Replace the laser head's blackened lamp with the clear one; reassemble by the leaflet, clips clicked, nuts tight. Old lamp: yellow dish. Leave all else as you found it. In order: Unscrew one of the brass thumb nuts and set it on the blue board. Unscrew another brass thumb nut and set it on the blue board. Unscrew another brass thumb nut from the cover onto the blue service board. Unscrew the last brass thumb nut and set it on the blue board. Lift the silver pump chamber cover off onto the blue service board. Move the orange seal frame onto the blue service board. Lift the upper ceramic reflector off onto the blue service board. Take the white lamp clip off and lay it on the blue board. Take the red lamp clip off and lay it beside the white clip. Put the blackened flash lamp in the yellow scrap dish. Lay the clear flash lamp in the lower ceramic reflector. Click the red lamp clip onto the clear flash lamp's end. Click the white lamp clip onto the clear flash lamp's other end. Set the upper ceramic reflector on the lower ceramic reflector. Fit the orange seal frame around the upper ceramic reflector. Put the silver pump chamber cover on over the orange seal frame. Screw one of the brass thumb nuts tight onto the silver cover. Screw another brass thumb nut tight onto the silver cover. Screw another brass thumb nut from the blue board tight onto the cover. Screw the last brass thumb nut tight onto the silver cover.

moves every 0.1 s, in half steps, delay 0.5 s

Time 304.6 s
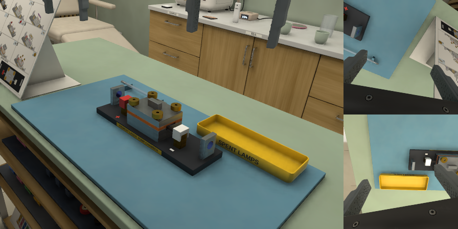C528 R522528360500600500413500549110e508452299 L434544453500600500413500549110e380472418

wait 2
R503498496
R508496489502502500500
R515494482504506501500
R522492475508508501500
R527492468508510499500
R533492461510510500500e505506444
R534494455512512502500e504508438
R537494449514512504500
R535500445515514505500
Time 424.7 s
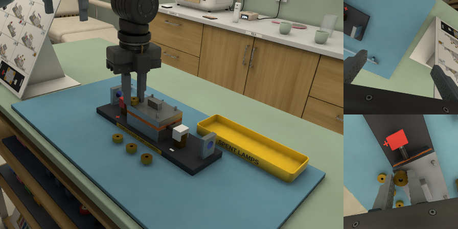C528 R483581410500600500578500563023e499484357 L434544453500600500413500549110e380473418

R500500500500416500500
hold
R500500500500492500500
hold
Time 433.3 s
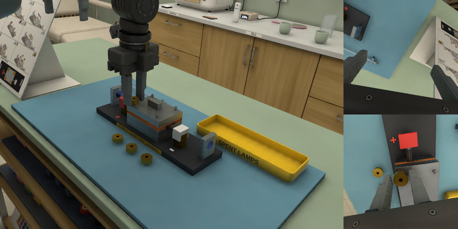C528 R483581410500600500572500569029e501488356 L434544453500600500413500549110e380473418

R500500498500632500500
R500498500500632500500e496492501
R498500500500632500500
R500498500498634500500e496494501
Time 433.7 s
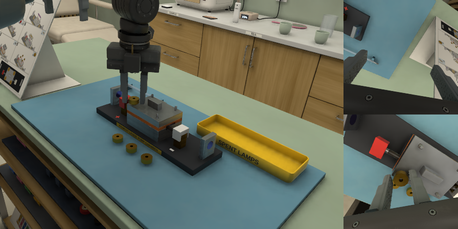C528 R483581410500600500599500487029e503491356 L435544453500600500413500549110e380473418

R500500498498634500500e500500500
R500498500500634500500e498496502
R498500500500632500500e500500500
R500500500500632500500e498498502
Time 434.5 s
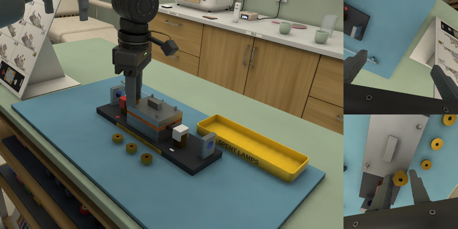C528 R483581410500600500467500406029e503491356 L434544453500600500413500549110e380473418

R500500500500632500500e500500500
R500500498500624500500
R500498500500582500500
R498500500500536500500
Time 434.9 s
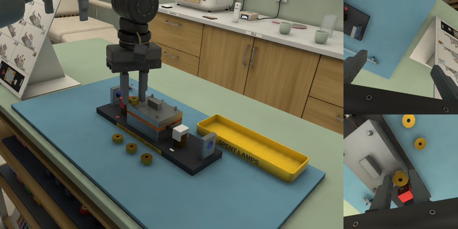C528 R483581410500600500403500477029e503491356 L434544453500600500413500549110e380473418

R498500500500508500500
hold
hold
R500500500500496500488
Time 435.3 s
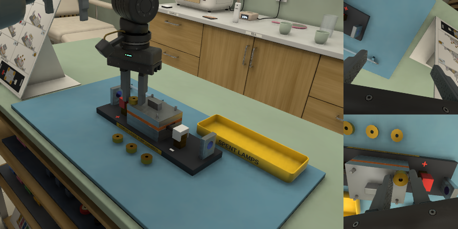C528 R483581410500600500412500548029e503492356 L434544453500600500413500549110e380472418

R500500500500488500500e496492501
R500500500500450500500
R498500500500406500500
R498500500500378500500e490476500
R500500500500368500500
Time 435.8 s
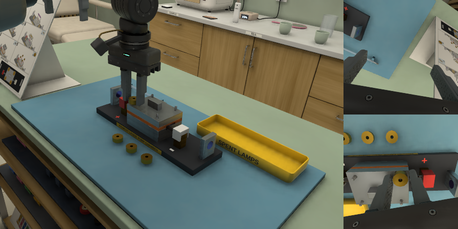C528 R483581410500600500416500555029e503493356 L434544453500600500413500549110e380473418

R500500500500368500490
R500500500500368500500e483472503
R500500500500366500500
R500500500500366500500e489484502
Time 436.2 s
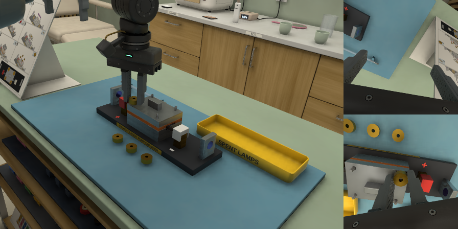C528 R483581410500600500404500527024e503491356 L435544453500600500413500549110e380473418

R500498500500368500500e498498502
R500498500500368500500e500502502
R500498500500368500500e502504500
R500500500500368500500
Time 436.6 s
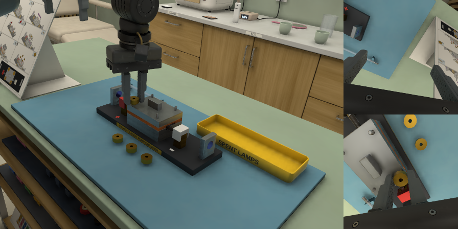C528 R483581410500600500418500443023e500486356 L434544453500600500413500549110e380473418

R500500500500368500500e500500500
R500500500500366500500
R500498500500368500500e502504500
R500498500500368500500
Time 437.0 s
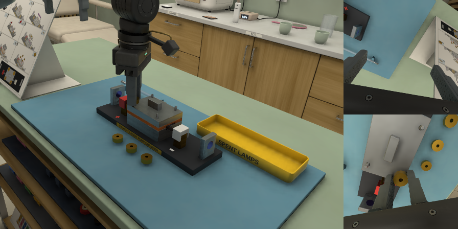C528 R483581410500600500503500400023e499484356 L435544453500600500413500549110e380473418

R500498500500368500500e502504500
R500500500500366500500e500500500
R500500500500366500500e502502498
R500500500500366500500e498496500
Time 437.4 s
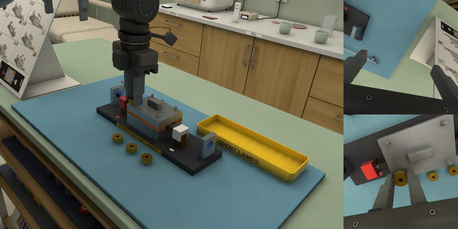C528 R483581410500600500572500431023e499484356 L434544453500600500413500549110e380473418

R500498500500368500500e500500500
R500498500500366500500e502502498
R500500500500366500500
R498500500500368500500
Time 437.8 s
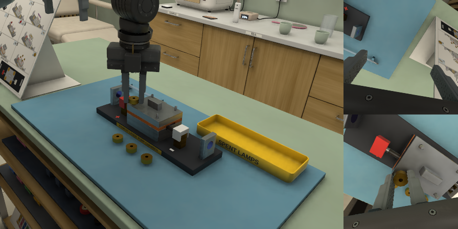C528 R483581410500600500599500512023e499484356 L434544453500600500413500549110e380473418

R498500500500368500500
R498500500500376500500
R500500500500416500500
hold
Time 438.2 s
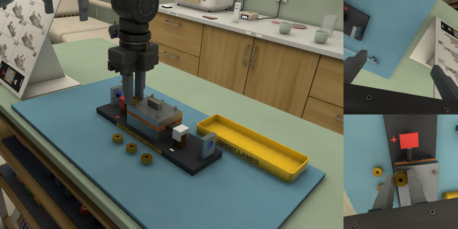C528 R483581410500600500543500590023e499484356 L434544453500600500413500549110e380473418

hold
hold
R500500500500502500510
R500500500500512500506
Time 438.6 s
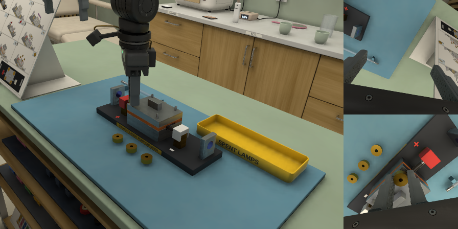C528 R483581410500600500469500595023e496480357 L435544453500600500413500549110e381473418

R498500500500552500500
R500498500500594500500
R500498500500622500500
R500500500500632500500
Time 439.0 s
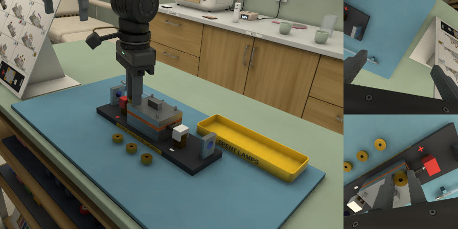C528 R483581410500600500454500589023e496479357 L434544453500600500413500549110e380473418

R500500500500634500500
R500502500500634500500
R500500500500632500500
R500500500500632500500
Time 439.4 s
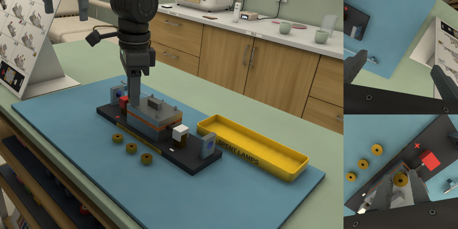C528 R483580410500600500493500600029e498483357 L434544453500600500413500549110e380473418

R498500500500634500500
R500500500500634498500e504506499
R498500500500634498500
R498498500500634498500e496492501
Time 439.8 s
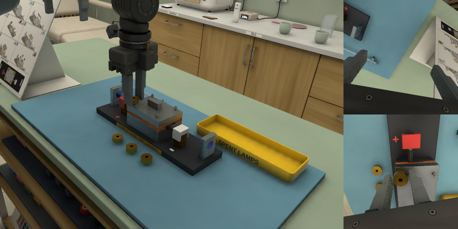C528 R483581410500600500573500568029e501488356 L434544453500600500413500549110e380473418

R498500498500634500500e500498498
R500498500500626500500e496490499
R500500500500584500500
R500500500500538500500
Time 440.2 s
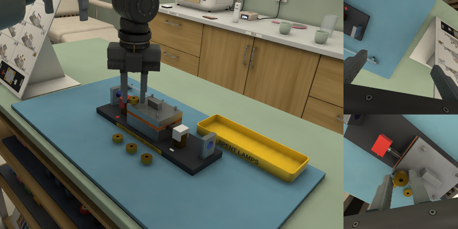C528 R483581410500600500600500496029e503492356 L435544453500600500413500549110e380473418

hold
hold
R500500500500496500488
R500500500500488500500
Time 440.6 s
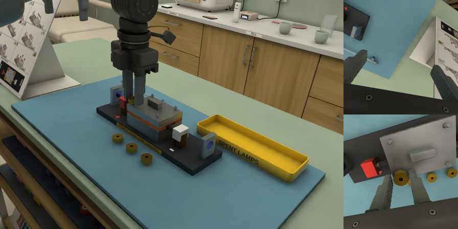C528 R483581410500600500554500416029e502491356 L434544453500600500413500549110e380473418

R500500500500452500500e494486501
R498498500500412500500
R498498500500384500500
R498498500500376500500e486470500
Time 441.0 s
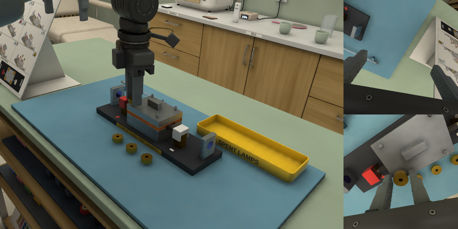C528 R483581410500600500547500412029e502491356 L434544453500600500413500549110e380473418

R500498500500374500500
R500496500500374500490e490482500
R500496500500374500500
R500496500500374500500e500496498
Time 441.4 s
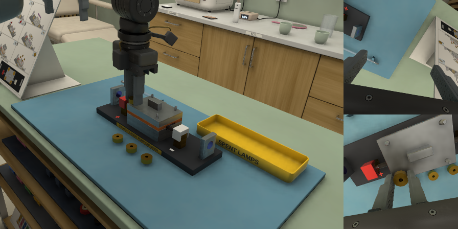C528 R483581410500600500570500428024e501489356 L435544453500600500413500549110e380473418

R500496500500374500500
R500496500500374500500e502500498
R500494500500374500500e500498500
R500494500500372500500e502502498
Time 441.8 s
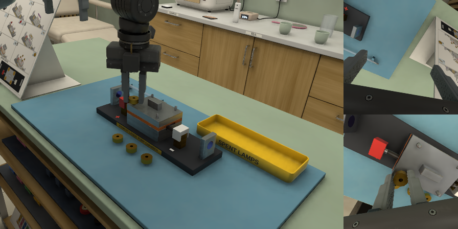C528 R483581410500600500600500504024e499484356 L434544453500600500413500549110e380473418

R500494500500372500500
R498498500500382500500e494492501
R498498500500422500500
R500500500500466500500
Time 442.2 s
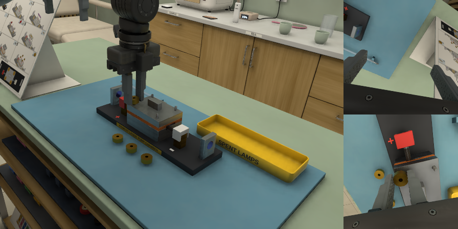C528 R483581410500600500555500583024e499484356 L434544453500600500413500549110e380473418

hold
hold
hold
R498492498
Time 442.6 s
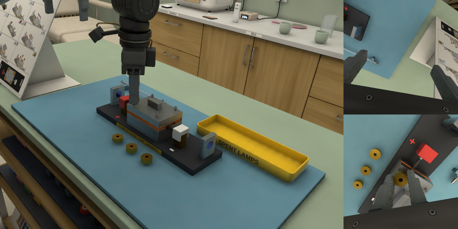C528 R483580410500600500486500599024e498482356 L434544453500600500413500549110e380473418

R498486500
R500480500500506500500
R494480497500510500500
R471490491500514500500
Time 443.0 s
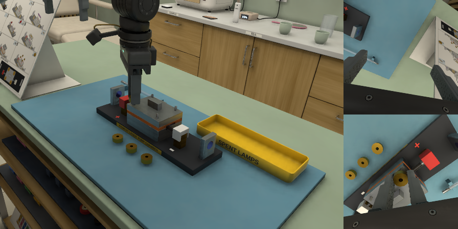C528 R483580410500600500471500596024e498482356 L435544453500600500413500549110e380473418

R444506485500516500500
R426536482498516500500
R428558482498516500500
R446576485500514500500
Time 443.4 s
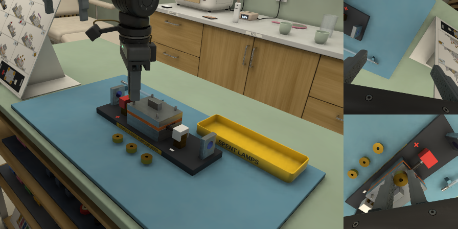C528 R483577410500600500474500597024e498480355 L434544453500600500413500549110e380473418

R467574491502514500500
R485556495502512502500
R494534497500508502500
R500514500500504500500
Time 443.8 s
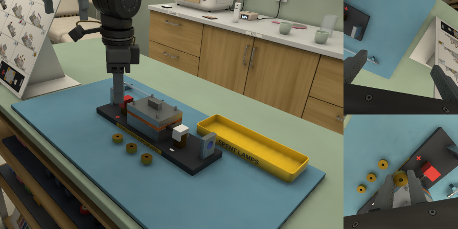C528 R472580407500600500483500599024e497481357 L434544452500600500413500549110e380473418

R500506500
R500502500
hold
hold
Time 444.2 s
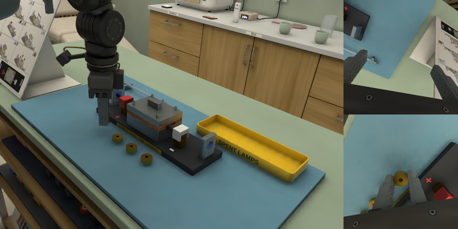C528 R466594406499600500492500600024e496492362 L435544453500600500413500549110e380473418

hold
hold
R498506500
R500516500
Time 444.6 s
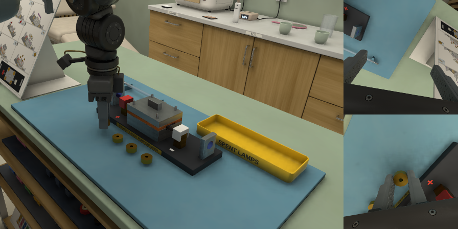C528 R466595406500600500493500600024e496492362 L434544453500600500413500549110e380473418

R500522500
R500520500
R500512500
R500506500
hold
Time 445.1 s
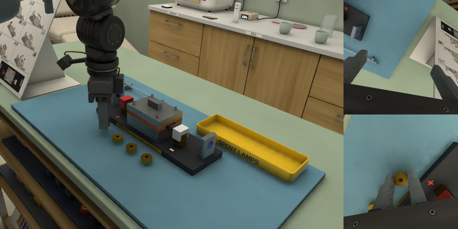C528 R466596406500600500493500600024e496493363 L434544453500600500413500549110e380473418

hold
hold
R500500500500500500510
R498500500500500500507
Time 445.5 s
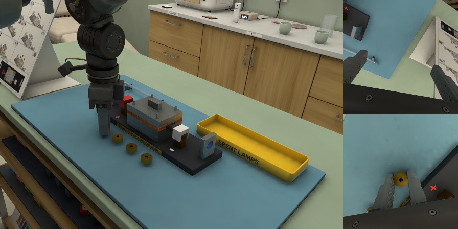C528 R466599406500600500493500600024e496495363 L435544453500600500413500549110e380473418

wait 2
R500494500
R500486500
R500472500
R500462500
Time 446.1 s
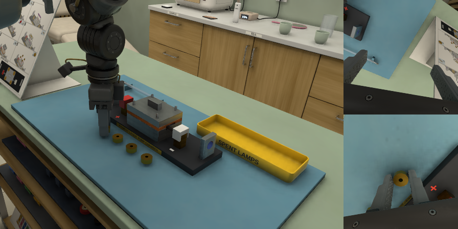C528 R466599406500600500493500600032e496496363 L434544453500600500413500549110e380473418

R508446499500514500500
R520428501500536500500
R540420502500554500500
R562422504500562500500
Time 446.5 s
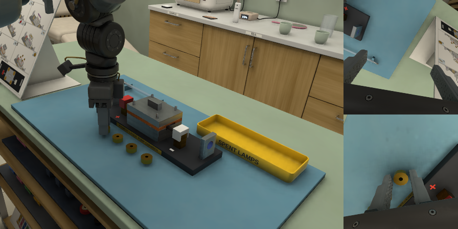C528 R466597406500600500493500600031e496495363 L435544453500600500413500549110e380473418

R580436505498562500500e522468463
R592448509500562500500e522478467
R594466509500562500500e521490473
R588488506500562500500
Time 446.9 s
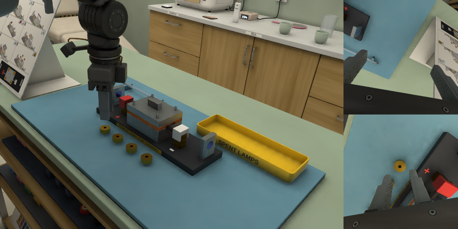C528 R469586406500600500507500600031e497489360 L434544453500600500413500549110e380473418

R566504505500550500500
R534514503500528500500
R508514501
R498510500
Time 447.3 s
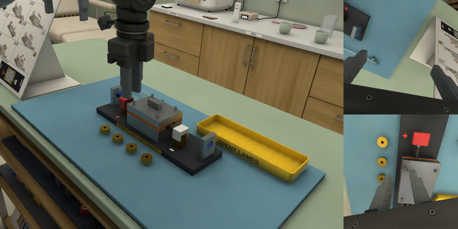C528 R484574407500600500548500588031e502482353 L434544453500600500413500549110e380473418

R498504500
hold
hold
R500512500
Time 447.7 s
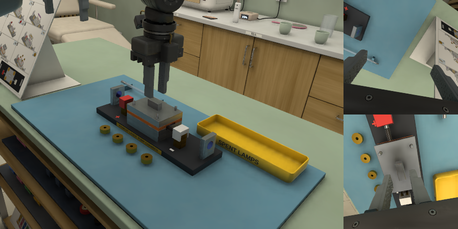C528 R495575408499600500570500571031e505485350 L435544453500600500413500549110e380473418

R500522500
R500528500
R500524500
R500518500
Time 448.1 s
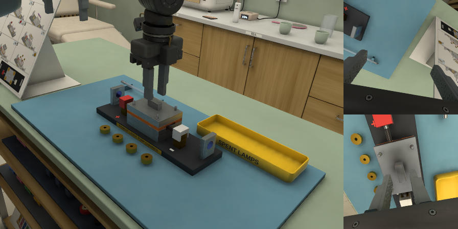C528 R495576408500600500570500571031e505485351 L434544453500600500413500549110e380473418

R500512500
hold
hold
hold
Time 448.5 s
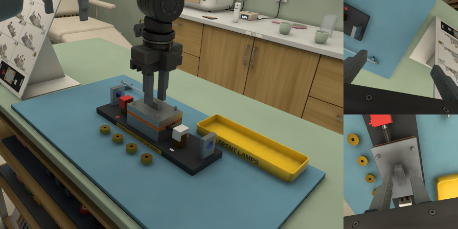C528 R495580408500600500570500571031e506488351 L434544453500600500413500549110e380473418

R498500500500500498478
hold
hold
R500498500
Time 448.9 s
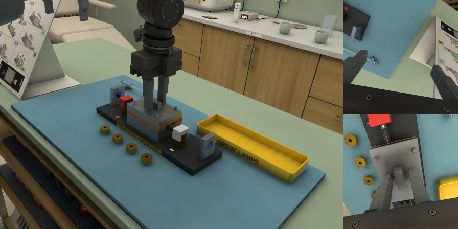C528 R495582408500600500570500571031e506489352 L434544453500600500413500549110e380473418

hold
hold
hold
hold
hold
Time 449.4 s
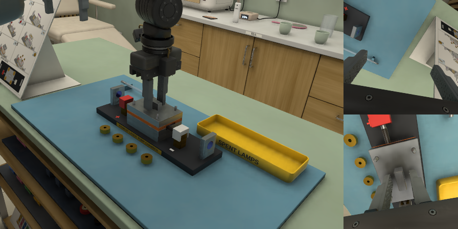C528 R495582408501600500570499571031e506489352 L434544453500600500413500549110e380473418

R500492500
R500484500
R500474500
R498466500
R498456500500500500500
R492454499
R460458498
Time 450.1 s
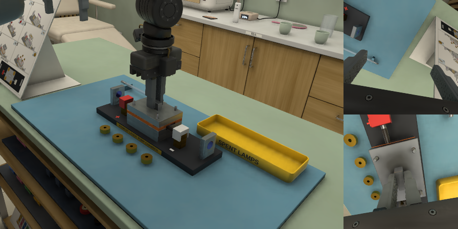C528 R495582408500600500570499571014e506489352 L434544453500600500413500549110e380473418

R420468495
R388488494
R380508493
R378526492
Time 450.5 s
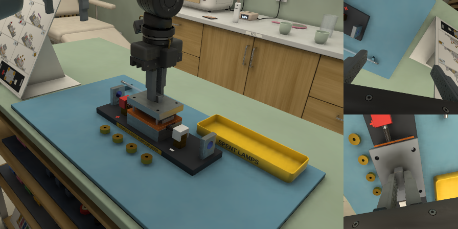C528 R495575408500600500570500571014e505484350 L435544453500600500413500549110e380473418

R382534493e458516546
R384544493e453522551
R389550494e451530553
R406560493e458544550
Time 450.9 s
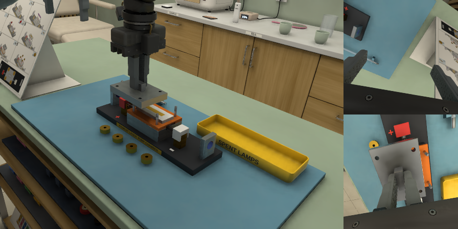C528 R480570407501600500570499571014e500482354 L435544453500600500413500549110e381473418

R428566494e463548543
R460552496e477536527
R484532497
R498512500
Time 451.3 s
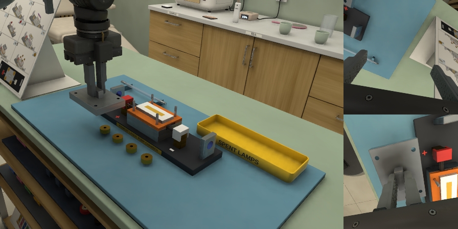C528 R457578406501600500570499571014e492486363 L435544453500600500413500549110e381473418

R502506498
hold
R500498500
hold
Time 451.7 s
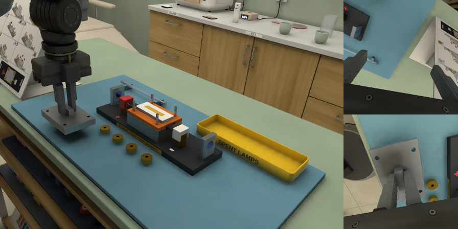C528 R445589405501600500570500571014e487493369 L434544453500600500413500549110e380473418

hold
hold
R500508500
R500516500
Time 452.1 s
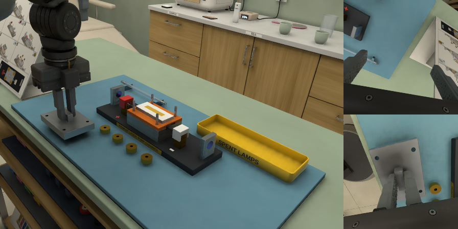C528 R445591405500600500570500571014e487494370 L434544453500600500413500549110e380473418

R500520500
R500516500
R500512500
hold
R498500500
hold
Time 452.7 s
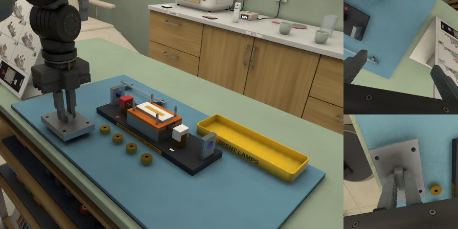C528 R445593405500600500570500571014e486496370 L434544453500600500413500549110e380473418

hold
hold
R500500498500500500540
R500500498500500500540
